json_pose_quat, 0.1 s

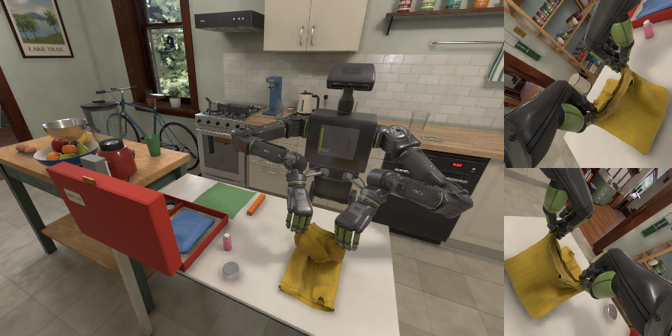R 542 -25 956, 11 1 -99, 85 52 10, 0, tips 16 41 124, 25 52 126, 2 49 127, -13 47 122, -28 49 109. L 544 103 957, 11 -1 -99, -85 52 -10, 0, tips 15 -37 125, 25 -50 126, 2 -48 126, -12 -47 122, -28 -49 109. Base. Camera 1129 85 1469, -80 -40 -45, -45 89 1
{"right": {"position": [0.542, -0.025, 0.956], "rotation": [0.047, 0.491, 0.869, 0.031], "gripper": 0.000, "thumb": [0.016, 0.041, 0.124], "index": [0.025, 0.052, 0.126], "middle": [0.002, 0.049, 0.127], "ring": [-0.013, 0.047, 0.122], "little": [-0.028, 0.049, 0.109]}, "left": {"position": [0.544, 0.103, 0.957], "rotation": [0.048, -0.489, 0.871, -0.032], "gripper": 0.000, "thumb": [0.015, -0.037, 0.125], "index": [0.025, -0.050, 0.126], "middle": [0.002, -0.048, 0.126], "ring": [-0.012, -0.047, 0.122], "little": [-0.028, -0.049, 0.109]}, "base": [0.000, 0.000, 0.000]}

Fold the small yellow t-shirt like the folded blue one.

{"right": {"position": [0.543, -0.025, 0.955], "rotation": [0.040, 0.491, 0.870, 0.026], "thumb": [0.018, 0.063, 0.115], "index": [0.020, 0.037, 0.119], "middle": [0.004, 0.040, 0.121]}, "left": {"position": [0.545, 0.103, 0.956], "rotation": [0.039, -0.489, 0.871, -0.028], "thumb": [0.017, -0.061, 0.116], "index": [0.020, -0.036, 0.120], "middle": [0.004, -0.041, 0.122]}}
